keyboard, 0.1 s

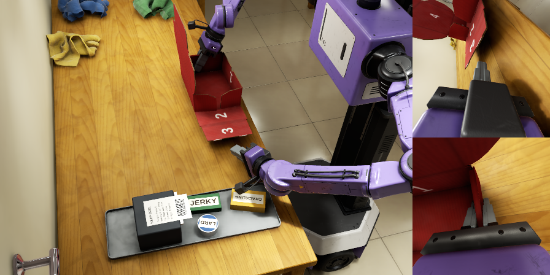R -35 998 1296, -46 86 -21, -22 12 97, 13. L 90 988 878, -50 36 79, 33 92 -21, 0. Base. Camera 1028, 0 73 69, 100 0 0

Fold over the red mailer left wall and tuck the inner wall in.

R> x5 L> a5 f1 w20
